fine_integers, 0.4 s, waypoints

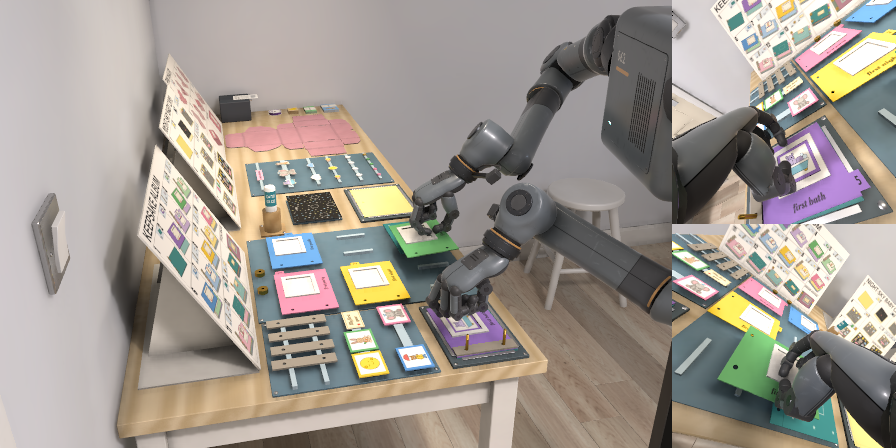R 417 -206 55, 3 1 -100, 100 7 3, 0, tips 17 36 108, 25 54 110, 6 45 64, -14 43 56. L 385 64 25, 0 0 -100, -93 -37 0, 11, tips 17 -27 107, 26 -65 110, 6 -44 75, -13 -40 67. Base. Camera 515 1028 649, 7 -90 -42, -100 -6 -3
41675,-20606,5452,21335,22792,397,0,1709,3636,10805,2455,5421,11009,560,4460,6387,-1357,4288,5631,38509,6373,2481,25934,-17668,-23,1072,1714,-2723,10741,2560,-6515,10950,560,-4375,7500,-1308,-4010,6710,0,0,0

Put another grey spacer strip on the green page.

39995,-14512,5391,21283,22731,602,0,2201,5936,9302,2255,3226,9202,560,4462,6377,-1355,4292,5622,47040,9956,3620,21228,-23108,-67,1211,1720,-2706,10752,2560,-6617,10860,560,-4372,7433,-1310,-4010,6736,-5,0,0
